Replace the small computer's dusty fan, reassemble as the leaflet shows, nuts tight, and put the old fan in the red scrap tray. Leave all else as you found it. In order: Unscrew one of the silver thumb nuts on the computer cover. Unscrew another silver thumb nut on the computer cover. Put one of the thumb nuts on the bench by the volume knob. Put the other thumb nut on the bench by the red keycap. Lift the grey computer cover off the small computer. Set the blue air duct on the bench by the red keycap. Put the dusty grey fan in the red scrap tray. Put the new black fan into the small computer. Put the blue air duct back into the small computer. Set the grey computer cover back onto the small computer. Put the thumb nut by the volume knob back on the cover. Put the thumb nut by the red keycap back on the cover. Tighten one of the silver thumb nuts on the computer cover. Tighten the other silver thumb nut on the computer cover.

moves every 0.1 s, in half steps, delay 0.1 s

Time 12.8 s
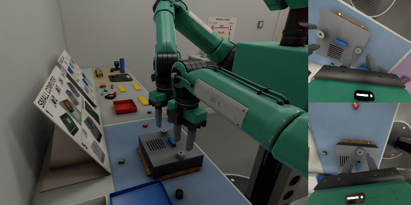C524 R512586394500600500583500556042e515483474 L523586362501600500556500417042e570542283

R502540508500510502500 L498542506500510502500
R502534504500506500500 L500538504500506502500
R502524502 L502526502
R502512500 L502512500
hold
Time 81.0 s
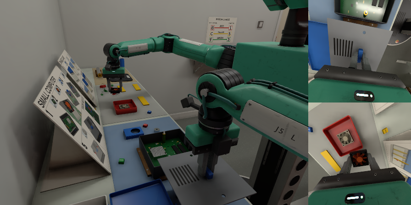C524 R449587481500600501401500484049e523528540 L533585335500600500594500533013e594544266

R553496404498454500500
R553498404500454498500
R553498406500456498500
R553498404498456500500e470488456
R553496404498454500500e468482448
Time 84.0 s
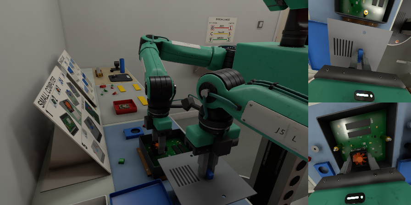C524 R506600378500600500533500406049e497527469 L533585334500600500594500533013e594544266

R502512502
R502506502
R502502502
hold
R502502502500500500500
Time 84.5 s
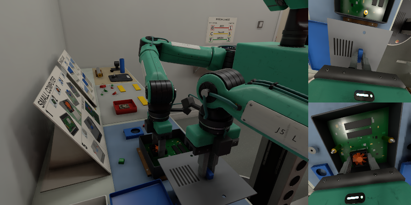C524 R506602378500600500533500406049e497528469 L533585335500600500594500533013e594544266

R502502502500500500515
hold
hold
hold
R502494502
R500474502
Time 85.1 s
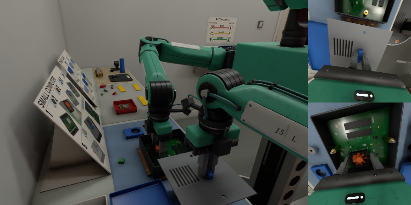C524 R506603378500600500533500406064e497528469 L533585334500600500594500533013e594544266

R498450504500500500508
R490428518
R476424538
R458448562e506478562
R441480580e505494576
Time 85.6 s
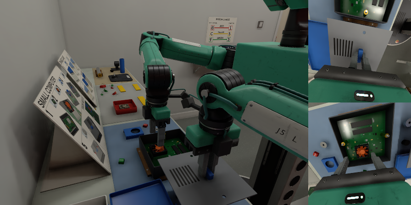C524 R503589382500600500533500406072e498522474 L533585334500600500594500533013e594544266

R435496586e507504582
R435500588
R437504586
R443512580
R464526554
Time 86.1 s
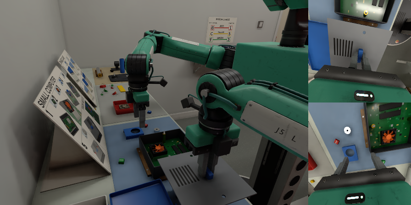C524 R486587404500600500533500406072e500523496 L533585335500600500594500533013e594544266

R484536524
R498524506
R502508500
R502498500
hold
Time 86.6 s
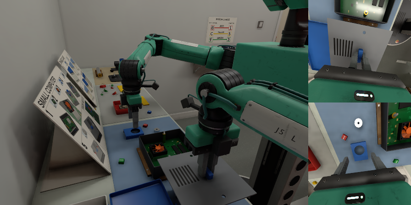C524 R481594411500600500533500406072e501527502 L533585335500600500594500533013e594544266

hold
hold
hold
R502498502
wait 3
R502516500500498500500
R502534500
R502548500e496516494
R502552500
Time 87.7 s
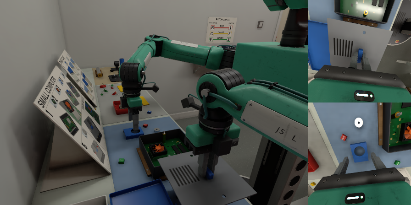C524 R481597411500600500534500406072e501529501 L533585335500600500594500533013e594544266

R502542500
R502530502
R502514502
hold
R502498500
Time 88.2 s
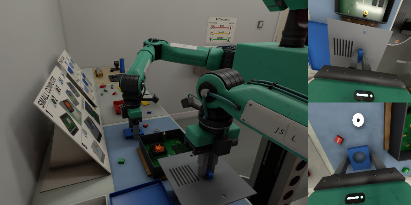C524 R481608411500600500534500406072e500532500 L533585335500600500594500533013e594545266

R502498500500498502495
hold
R502498502500500500495
hold
R502498502500500500495
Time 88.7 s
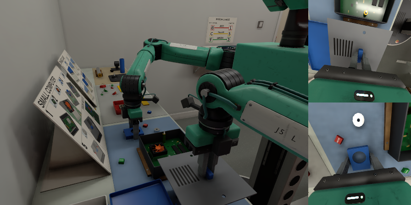C524 R481608411500600500534500406063e500532500 L533585335500600500594500533013e594545266

hold
R502498500500500500495
hold
R502498500498500500495
hold
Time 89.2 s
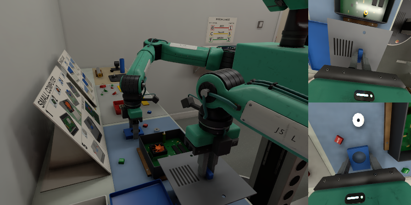C524 R481608411500600500534500406057e500532500 L533585335500600500594500533013e594545266

hold
R502476502
R502452500
R502428498
R506416492
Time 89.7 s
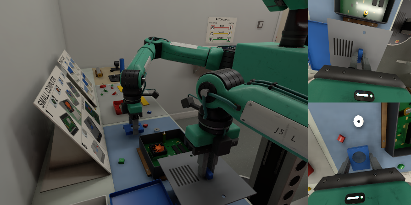C524 R481601411500600499534499406057e500530501 L533585335500600500594500533013e594545266

R522424470e498462472
R542450446e492468450
R552474428
R557490422
R559498420
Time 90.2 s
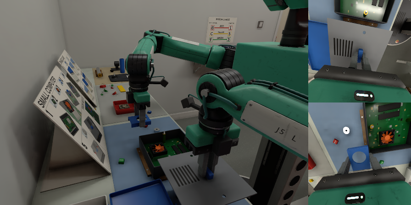C524 R491587396500600500534500406057e499522489 L533585335500600500594500533013e594544266

R561500420
R557508424e495500420
R550520434e498500426
R532530460e498512452
R514534486
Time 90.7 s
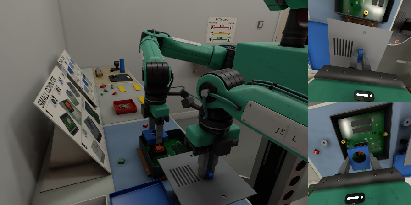C524 R504590378500600500535500406057e498521472 L533585334500600500594500533013e594544266

R502522500
hold
R502498502
hold
R500500502
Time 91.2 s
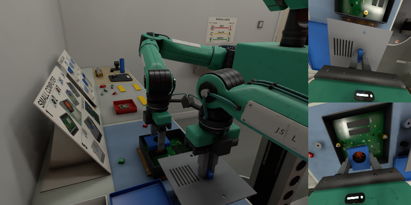C524 R505594377500600499534500406057e497524470 L533585335500600500594500533013e594544266

R500506502
R502514502
R502518502
R502518502
R502516502
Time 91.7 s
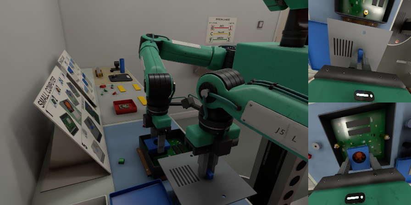C524 R505598377500600500534500406057e497526469 L533585334500600500594500533013e594544266

R500516502
R500516502
R498514500
hold
hold
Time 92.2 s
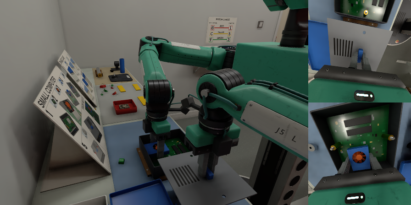C524 R504602377500600500534500406057e497528469 L533585335500600500594500533013e594544266

R502500502
hold
R502500502500500500515
hold
hold
hold
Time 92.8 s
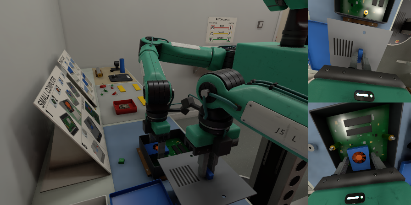C524 R504602377500600500534500406072e497528469 L533585334500600500594500533013e594544266

R502494502
R502474502
R500452504500504500495
R500434518500526500500
R502428534500552500495e508456536
R502448550500580500500e510458544
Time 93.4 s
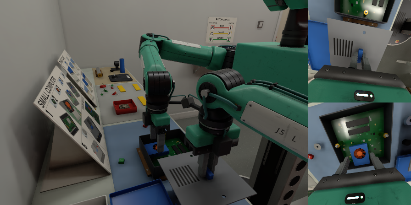C524 R504592380500600500521500402062e498521473 L533585334500600500594500533013e594544266

R502478560500598500495e508476552 L500496506
R502494564500606498500e508484558 L494498522
R502498564500606498495e510484558 L486498542
R502498566500608498500e514482558 L478498566
R504498566500608500495 L471496582
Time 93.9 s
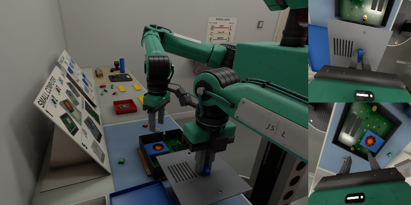C524 R504587394500600500442500419052e500515486 L532585339500600500594500533013e590544268

R502498566502608500500 L469496592
R502500566502608498497 L469496592e424492559
R502504564500608498500 L467498592
R504512560500602500500 L467498592
R504526540502570500500e510502528 L471504590
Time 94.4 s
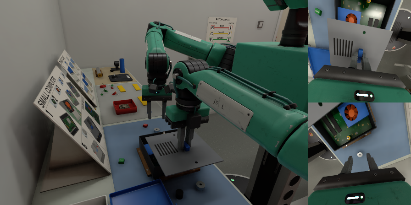C524 R504588413500600499401500517044e506512506 L522585365500600500594500533013e565543287

R502536520502534500500 L473510580
R502526504 L484522550
L494530520
L502520502
L504504498
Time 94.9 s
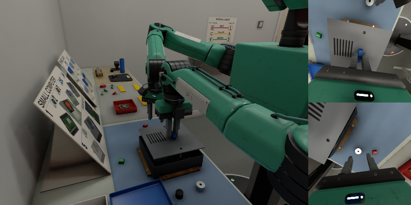C524 R504594417500600500408500540044e506514507 L517590379500600500594500533013e558546297

hold
L502498500
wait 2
L502496498
L502496496
hold
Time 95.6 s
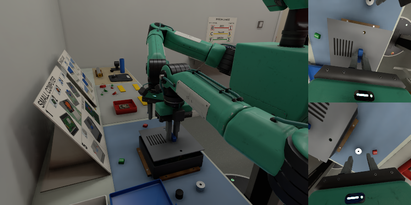C524 R504594417500600500408500540044e506514507 L517591379500600500594500533013e558546297

hold
L504498500
hold
L502504500
L502512500
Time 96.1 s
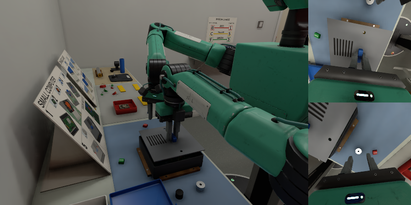C524 R504594417500600500408500540044e506514507 L517591379500600500594500533013e558546296

L502520500
L502520500
L502514498
hold
hold
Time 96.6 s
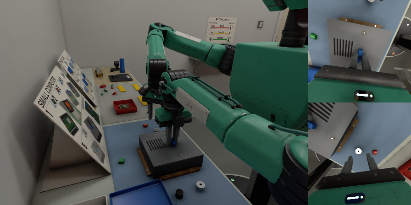C524 R504594417500600500408500540044e506514507 L517596379500600500594500533013e558549296

L502500500500500500531
hold
hold
hold
L504488500e498486502
L504470498500498500500
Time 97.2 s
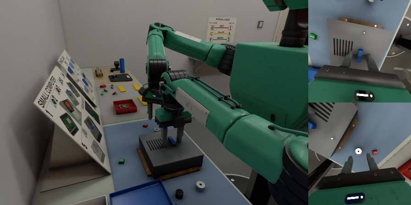C524 R504594417500600500408500540044e506514507 L517596379500600500594500533044e558549296

L512460480500486500500
L526464452500466500500
L538476430500452500500
L545488420500444500500
L545496416500440500500
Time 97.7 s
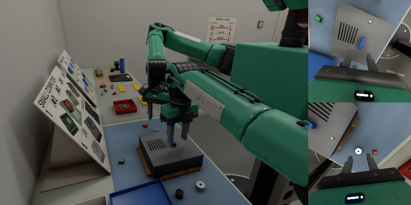C524 R504594417500600500408500540044e506514507 L523588368500600500582500558044e568545285

L547498416500440500500
L545504420500442500500
L543512422498444500500e572502450
L532524442498458498500e556506464
L516532472500480500500
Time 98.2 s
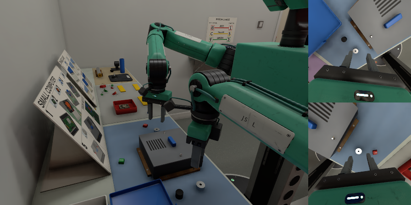C524 R504594417500600500408500540044e506513507 L533589348499600500544500590044e585546272

L506528492500494500500
L502512498
L502502502
hold
hold
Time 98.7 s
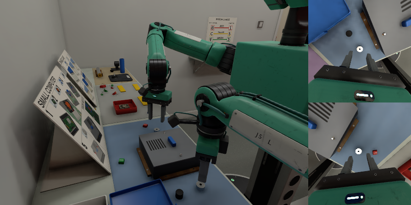C524 R504594417500600500408500540044e506513507 L535595344500600500535500594044e589548269

hold
hold
L500498502
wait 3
R504514498 L502514500
R504532496 L502532500
R502546496 L500546500
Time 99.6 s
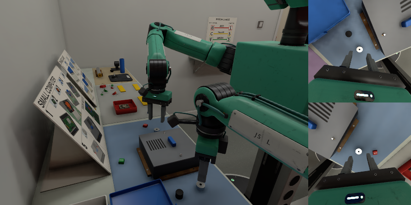C524 R505595417500600500408500540044e505513506 L535596344500600500535500594044e589549269

R502550496 L500550500
R502542498 L502542500
R502530500 L502528500
R504514502 L502514500
L502504502
